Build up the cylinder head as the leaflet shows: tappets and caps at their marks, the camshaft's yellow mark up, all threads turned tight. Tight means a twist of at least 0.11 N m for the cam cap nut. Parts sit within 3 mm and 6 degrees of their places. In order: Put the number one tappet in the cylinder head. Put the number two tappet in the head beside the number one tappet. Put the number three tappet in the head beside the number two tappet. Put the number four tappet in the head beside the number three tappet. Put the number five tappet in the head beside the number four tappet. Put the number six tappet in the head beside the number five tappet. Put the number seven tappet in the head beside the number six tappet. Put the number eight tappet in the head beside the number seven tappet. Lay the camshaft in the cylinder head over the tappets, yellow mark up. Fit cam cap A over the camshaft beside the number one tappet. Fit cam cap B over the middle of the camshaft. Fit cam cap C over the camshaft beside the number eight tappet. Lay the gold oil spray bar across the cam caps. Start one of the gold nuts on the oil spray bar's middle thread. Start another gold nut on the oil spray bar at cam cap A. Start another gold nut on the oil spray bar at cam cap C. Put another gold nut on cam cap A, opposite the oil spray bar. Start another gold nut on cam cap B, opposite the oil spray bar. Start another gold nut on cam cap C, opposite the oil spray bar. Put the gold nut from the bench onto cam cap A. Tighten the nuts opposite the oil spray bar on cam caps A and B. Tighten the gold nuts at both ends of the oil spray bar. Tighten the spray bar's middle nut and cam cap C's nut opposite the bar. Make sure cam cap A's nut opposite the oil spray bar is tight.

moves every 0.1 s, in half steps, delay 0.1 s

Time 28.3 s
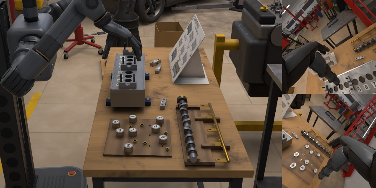C527 R484624573501600500600499509096t517487622i529606624m506607625r482607621e398637544 L501613682500600499400500491096t517513622i529394623m506393625r482393621e443602755

hold
B495500500
B484500500
B474500500
B474500500
B485500500
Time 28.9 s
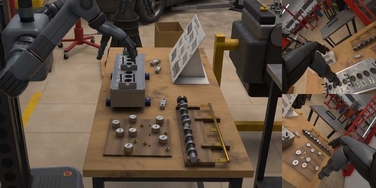C527 R475624573501600500600499509096t517487622i529606623m506607625r482607621e389637543 L492612682500600499400500491096t517513622i529394623m506393625r482393621e434602754

hold
R519508502
hold
hold
hold
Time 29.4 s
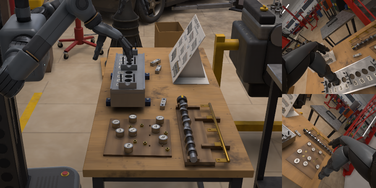C527 R476625573500600500600500509096t517487622i529606623m506607625r482607621e389637543 L493613682500600499400500491096t517513622i529394623m506393625r482393621e433602754

hold
hold
hold
hold
Rr500495501
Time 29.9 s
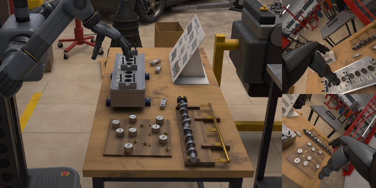C527 R475624573500600500600500509096t517487622i529606623m506607625r482607621e389637543 L492613682500600499400500491096t517513622i529394623m506393625r482393621e433602754

Rr502473499
Rr505441478
Rr504442453
Rr502466449
hold
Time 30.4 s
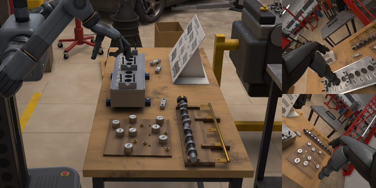C527 R475624573501600500600499509096t517487622i529606623m506607625r487541579e388637543 L492613682500600499400500491096t517513622i529394623m506393625r482393621e433602754

Rr500499491
Rr500500497
R503508504500496500500t500504501i500496501m500496500r500500498 L495504507
R507528515500488500500t500510502i499491501m500490500 L489514527500498500500
R512548526500478500500t500511501i499489501m500488500 L480526551500496500500
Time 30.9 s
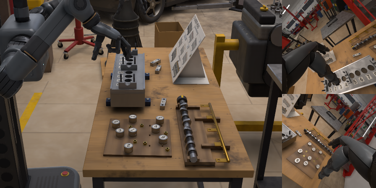C527 R475627574500600500599500513094t517491623i529601625m506603625r487540567e388638543 L490614684500600499400500490096t517513622i529394623m506393625r482393621e432603757

R516566536500468500500t500512501i499488500m500488500 L472536573500492500500
R521584545500456500500t500512500i499489500m500488500 L465544587500490500500
R525598550502442500500t500512500i499489500m500488500 L461550598500490502500
R525604552502434500500t500511500i499488500m500488500 L458554603500488502500
R527604554502428500500t500501500i500499500m500499500e521508504 L456554605500486502500
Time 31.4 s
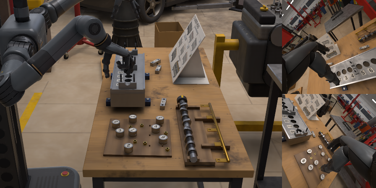C527 R481651586500600500583500556056t517510624i527582625m506583625r487540567e389646544 L481626708501600499402501481096t517513622i529394623m506393625r482393621e418611778

R527606554500426500500t500511499i500496499m500495499r500500499e534498505 L457554607500486502500
R527606552500426500500t500502500i500496500m500496500r500499500 L457554607500484502500
R527604552502430500500t500503500r500500501 L457556607500484502500
R527600550502436498500t500505500i500497500m500497500r500501500 L459556607500484500500
R524592546502444498500t501518497i499492499m500492498r500500498 L456554605500484500500
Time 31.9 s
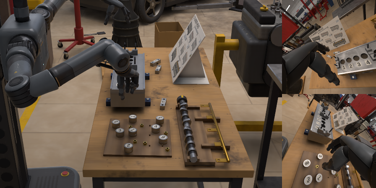C527 R489679600499600500531500595045t517516624i526577625m506578625r487540567e403651547 L470642737501600499406501467096t517513622i529394623m506393625r482393621e387614794

R521580541502456500500t500499500i500499500m500499500r500500499 L454554605500482502500
R517564533500466500500t500495500i500502500r500500501 L457554607500482502500
R511548524500478498500r500500501 L457554607500484500500
R508532517500486498500 L457554607500484500500e398476462
R504516507m500501500 L455552607500484500500e419486464
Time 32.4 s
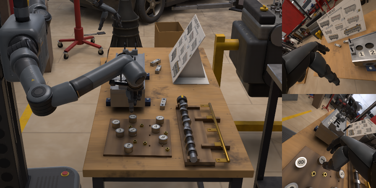C527 R493696608499600500502500600044t517517623i526577624m506576624r487540567e414661554 L458657766500600499412500453096t517513622i529394623m506393625r482393621e353606788

L457552607500484500500
L457554607500484500500
L456554605502486500500
L459552600502486500500
L462548594500488502500
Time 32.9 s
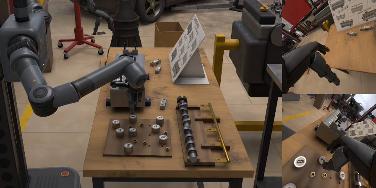C527 R494696608500600500501500600044t517516623i526577624m506577624r487540567e415661554 L447672795501600500419500441096t517513622i529394623m506393625r482393621e340603780

L468542580500492502500e491504496
L473534567502494500500
L480526551502494500500
L486516533
L493508514
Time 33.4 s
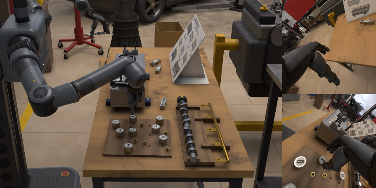C527 R494696608500600500501500600044t517516623i526577624m506577624r487540567e415661554 L440680812500600500423500437096t517513622i529394623m506393625r482393621e339604779

L498502502
hold
hold
R502520500
R506540499498500498500
R504546497
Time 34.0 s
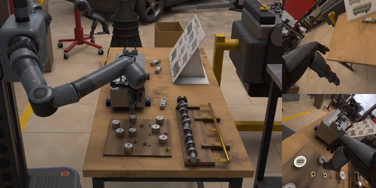C527 R494699608500600500501500600044t517516623i526577624m506577624r487540567e415663555 L440681812500600500423500437096t517513622i529394623m506393625r482393621e339604779

R502538498
R500530500
R500522500
R500512500
hold
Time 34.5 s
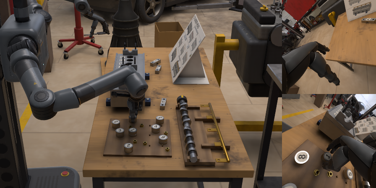C527 R494708608500600499501501600044t517516623i526577624m506577624r487540567e414666556 L440681812500600500423500437096t517513622i529394623m506393625r482393621e339604779

hold
hold
R500500500t500506500i500495500m500495500
R500502500t500511500i499489500m500489500
Rt500511500i499489500m500488500
R500502500t500499500i500501500m500501500
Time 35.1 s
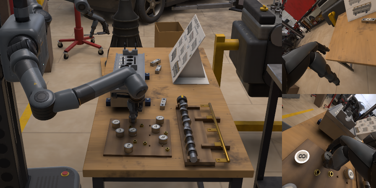C527 R494708608500600499501501600029t517523624i526570625m506568625r487540567e414666556 L440681812500600500423500437096t517513622i529394623m506393625r482393621e339604779

R500502500t500503499i500500499m500502499r500500499
Rt501510497i500497498m500499498r500500497
Rt501513497i500495499m500495498
Ri500495499r500500497
R498496500t501512498i499491499m500494499r500500497
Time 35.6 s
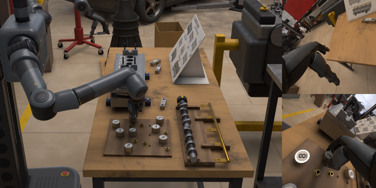C527 R494709608500600499501501600028t517526622i526571624m506569623r487540563e414666556 L440681812500600500423500437096t517513622i529394623m506393625r482393621e339604779

R500474500t501507499i499493499m500496499r500500497
R504446501500502500500r500500497
R517422511500510500500i500495499m500497499r500500497
R528408525500518500500t501509498i500494499
R532400548500526500500t501511498m500496499r500501498
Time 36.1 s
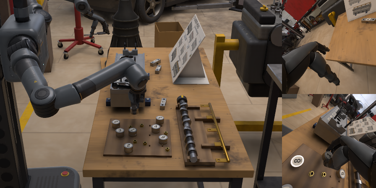C527 R498693610500600499509501600028t517525623i526570624m506568624r487540559e418661556 L440681812500600500423500437096t517513622i529394623m506393625r482393621e339604779

R531402571500532500500t501512498i499493499
R525414593500536500500t502513497i499492498m500495498r500501499
R520426606500538500500t502514497i499490498m500493498r500501499
R513438614500540498500r500501499
R509448621502542498500
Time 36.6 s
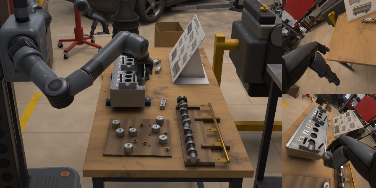C527 R504671636500600498541502591027t517525623i526570625m506568624r487542557e431656563 L440681812500600500423500436096t517513622i529394623m506393625r482393621e339604779

R503458624502542498500
R500466627502544500500
R496474629502546500500
R495480632500546498500
R491486633500546498500
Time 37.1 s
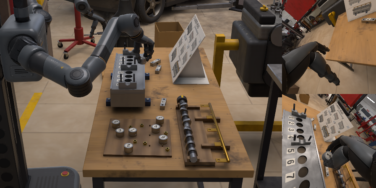C527 R505662670500600499575501566027t517525623i526570625m506568624r486542557e447652583 L440681812500600500423500437096t517513622i529394623m506393625r482393621e339604779

R488492631502544498500
R486500630502544500500
R482506630500544500500e530476625
R478514629500542498500e518474627
R475524626500538498500
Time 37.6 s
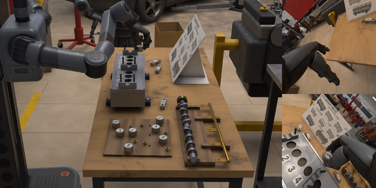C527 R501662706500600499595500531027t517525623i526570625m506568624r486542557e457646615 L440681812500600500423500436096t517513622i529394623m506393625r482393621e339603779

R469536619500536500500
R463544608500532500500e484476611
R462552583500526500500e483466577
R463554557500520500500e487480554 Le498502500
R468550531502514500500e489506535
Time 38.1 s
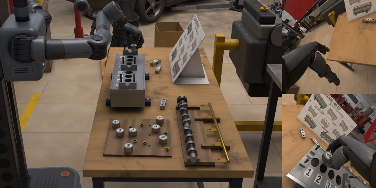C527 R491674732500600499600500504027t517525623i526570625m506567624r486542557e454640641 L440681812500600500423500436096t517513622i529394623m506393625r482393621e339603780

R476540513502510500500e493516516
R488524502t501513497i499492498m500495499
R496508499t501511497i499493498m500496499
Rt501513497i499492498m500495499
Rt502514496i499491498m500494498r500501500
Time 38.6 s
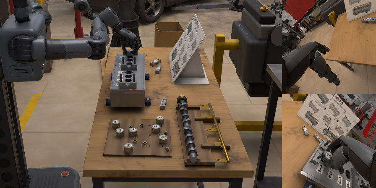C527 R488679734500600500600500500027t516525623i526570624m506568624r486542557e453643643 L440681812500600500423500437096t517513622i529394623m506393625r482393621e339604780

Rt502515496
R501506496
R505512493500502502500
R503514495
R502514498
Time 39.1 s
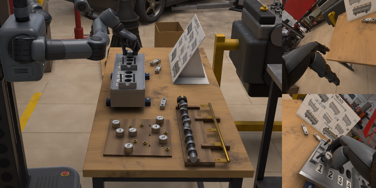C527 R489681733499600500600501499027t517525623i526570625m506568624r486543557e453644642 L440681812500600500423500437096t517513622i529394623m506393625r482393621e339604780

R500514500
R498512500
R500508500
hold
hold
R500504500t501508499i500495499m500497499
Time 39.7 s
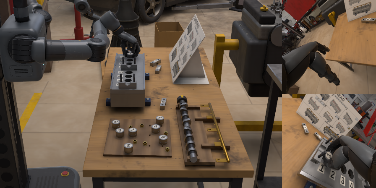C527 R489684733500600500600500499027t517525623i526570624m506567624r486543557e453645642 L440681812500600500423500437096t517513622i529394623m506393625r482393621e339604780

Rt500501500i500499500m500499500
R500504498500500500500t500499500i500501500m500501500 L500500500
Rt500499500i500502500m500502500
Rt500499500i500503500m500503500
Rt500498500i500504500m500503500
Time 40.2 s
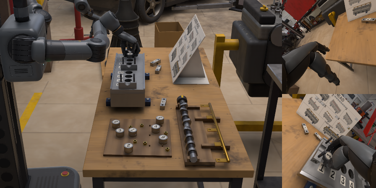C527 R489684733500600500600500499031t516523623i526571624m506569624r486543557e453645642 L440681812500600500423500437096t517513622i529394623m506393625r482393621e339604779

Rt500493500i501508500m500507500r500498504
R500504500t500492500i501509500r500498506
Rt501492500i501508500r500498507
R500500500t501494500m500503501r500499505
R502478498t501497500r500499504
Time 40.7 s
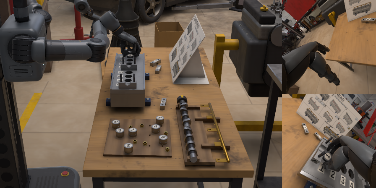C527 R489684733500600500600500499046t517515623i527579624m506576624r487541563e453645642 L440681812500600500423500437096t517513622i529394623m506393625r482393621e339604779

R503454493t500501500i500501501e505472495
R502436471500504500500t500503500i500497501e513448473
R500430443500506500500i500496500e518452449
R502438410500508500500m500500499e521474424
R502450389500510500500e517486405
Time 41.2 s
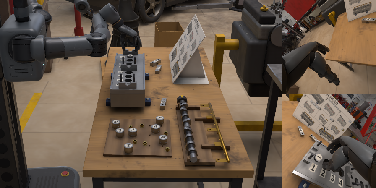C527 R489670724500600500600500496046t517516623i526578625m506578625r487540566e456636632 L440681813500600500423500436096t517513622i529394623m506393625r482393621e339604779

R504462379498510500500i500499500e511466394
R503470377498512502500e501448387 Le498502500
R501476375498512502500e490452384
R500482373498512500500e479456386
R502490373498514502500e469470390
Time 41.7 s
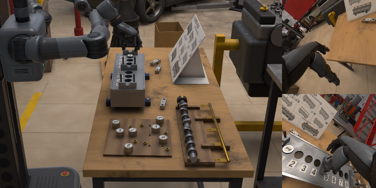C527 R489661692501600501599500485045t517516623i526577625m506578624r487540566e455626601 L440681812500600500423500437096t517513622i529394623m506393625r482393621e339604780

R504490372498514502500
R502494373498514500500
R502498373498516500500
R502500373498516502500
R502502373498514502500e424488409
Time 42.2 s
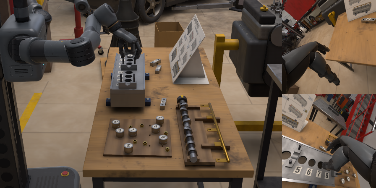C527 R490659657500600500596500472045t517516623i526577625m506578624r487540566e441625573 L440681812500600500423500437096t517513622i529394623m506393625r482393621e339604780

R502504373498514500500
R503508375498516500500
R501510375498516500500
R501514375498514500500
R503516377500514500500
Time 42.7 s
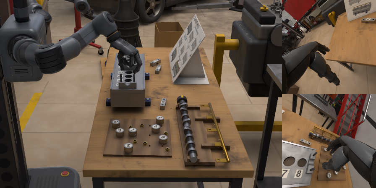C527 R490661622500600500591500459045t517516623i526577625m506578624r487540566e416620553 L440681812500600500423500437096t517513622i529394623m506393625r482393621e339604780

R504518379500514500500
R502522381498514500500
R501526385498512500500
R503530393500512500500
R503532397500512500500
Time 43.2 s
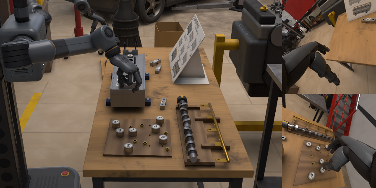C527 R490667590500600499586500448045t517516623i526577625m506578624r487540566e393614549 L440681812500600500423500437096t517513622i529394623m506393625r482393621e339604780

R503540395498510500500
R502550391498510498500
R501562398500512498500
R502570412500510500500
R501572434500508500500
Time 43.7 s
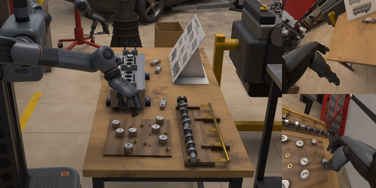C527 R491681561500600499580500440045t517516623i526577625m506578624r487540566e386611549 L440681812500600500423500437096t517513622i529394623m506393625r482393621e339604780

R499568455500506500500
R499558476500504498500
R500544490500504498500
R499524496
R500508500
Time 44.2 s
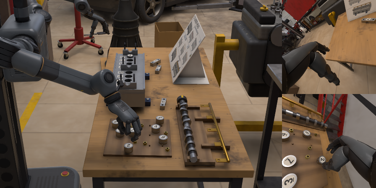C527 R491696552500600499577500436045t517516623i526577625m506578624r487540566e389614548 L440681812500600500423500437096t517513622i529394623m506393625r482393621e339604780

hold
hold
R500516500
R500534498
R500542498
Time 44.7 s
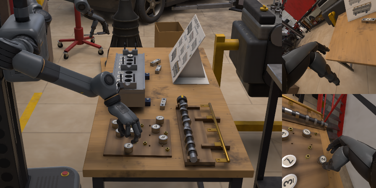C527 R491699553500600499577499436045t517516623i526577625m506578624r487540566e391615548 L440681812500600500423500437096t517513622i529394623m506393625r482393621e339604780

R500538500
R498530500
R498522500
R500512500
hold
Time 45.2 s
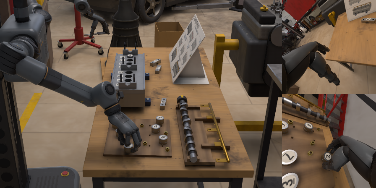C527 R491707552500600499577499436045t517516623i526577625m506578624r487540566e393618547 L440681812500600500423500437096t517513622i529394623m506393625r482393621e339604780

hold
hold
Rt499505500i499495500m500495500
R500502500t499511500i499489500m500490500
Rt500511500i499488500m500489500
R500502500t500510500i500495500m500491500
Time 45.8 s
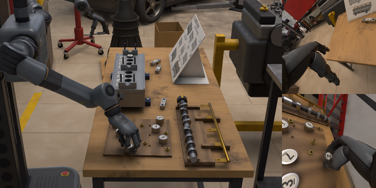C527 R491708552500600499577499436029t516523624i526569625m506569624r487540566e393618547 L440681812500600500423500437096t517513622i529394623m506393625r482393621e339604780

R500502500t501497500i500500499
Rt501505499i500496499m500499500
Rt501511497i499492498m500497498r500500497
Rt501513497
R500496500m500496499r500500497
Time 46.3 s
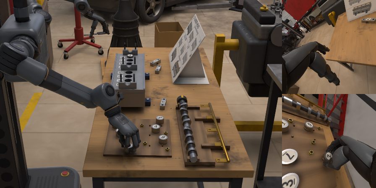C527 R491708552500600499577499436028t516523623i525568625m506567624r487540564e393619547 L440681812500600500423500437096t517513622i529394623m506393625r482393621e339604780

R500474500t501512498m500496499r500500497
R501448506r500500497
R499436537500498500500t501513497r500500497
R498432572500494500500t502514497i499492498m500495498r500500497
R498434598500490502500t502515497m500494498
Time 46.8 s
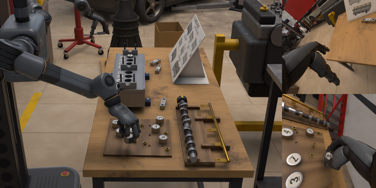C527 R491695560500600499578499438027t516524624i525568625m506567624r487540560e390615548 L440681812500600500423500437096t517513622i529394623m506393625r482393621e339604780

R498434609500490502500t502516496i499490498r500501498
R499436615500490500500
R500438616500488500500r500501499
R498442617500486500500
R498444617500486502500r500501499e561516508
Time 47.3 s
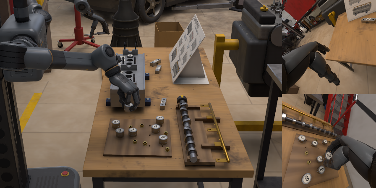C527 R490678591500600499584499446027t516524623i525568625m506567624r487541558e398617548 L440681812500600500423500437096t517513622i529394623m506393625r482393621e339604780

R500446618502486502500e572518514
R500446620500486500500
R498450621500486500500
R498450621502484500500
R498454621502484500500
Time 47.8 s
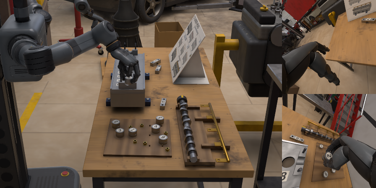C527 R490664624500600500591500458027t516524623i525568625m506567624r487542557e421623555 L440681812500600500423500437096t517513622i529394623m506393625r482393621e339604780

R497456623500484500500e594502568
R497460625500484500500
R500462627500484500500
R498468627502484500500
R498472627502484500500e555466597
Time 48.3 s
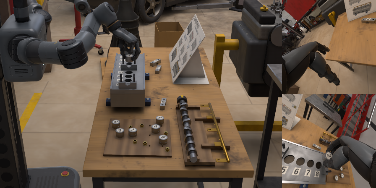C527 R490654659500600499596500472027t516524623i525568625m506567624r487542557e445623578 L440681812500600500423500436096t517513622i529394623m506393625r482393621e339604780

R498476627500484500500e543458601
R496480629500486500500e538474606
R496492629502486500500e530488608
R498502629502486500500e522494608
R498520627502486500500e516506605
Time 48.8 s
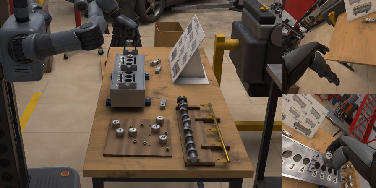C527 R489650694499600499599500486027t516524623i525568625m506567624r487542557e455616608 L440681812500600500423500436096t517513622i529394623m506393625r482393621e339604780

R498538621502486500500e507510603
R499562604504488497500
R499580584504490497500
R499588555502492500500
R500584531502492500500
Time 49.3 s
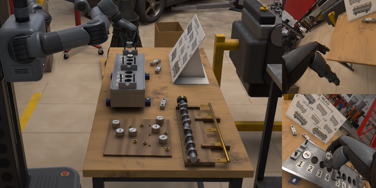C527 R488667720500600499600500496027t516524623i525568625m506567624r487542557e456623630 L440681812500600500423500436096t517513622i529394623m506393625r482393621e338604779

R500570512
R500552502502496500500
R500528500m500493497r500501500
Re500498500
R500500500
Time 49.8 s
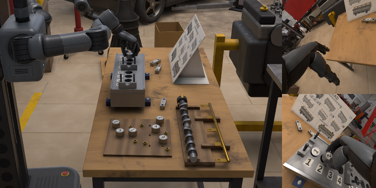C527 R489679722500600499600500499027t516524623i525568625m506567624r486543557e456629631 L440681812500600500423500437096t517513622i529394623m506393625r482393621e339604780

hold
R500502498
R501506496502500500500
R503510495502502500500
R501512496
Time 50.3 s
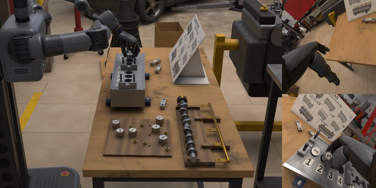C527 R489680722500600500600500498027t516524623i525568625m506567624r486543557e456629630 L440681812500600500423500437096t517513622i529394623m506393625r482393621e339604780

R500514498
R500514500
R500514500
hold
hold
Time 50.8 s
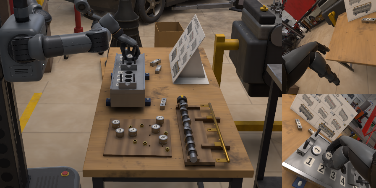C527 R489684722501600500600499498027t516524623i525568625m506567624r486543557e456631630 L440681812500600500423500436096t517513622i529394623m506393625r482393621e338604779

hold
R500504500t501508498i500495499m500497499
Rt500501500i500500501m500499500
Rt500499500i500501500m500501500
Rt500499500i500502500m500502500
Rt500499500i500503500m500503500
Rt500498500i500504500m500503500
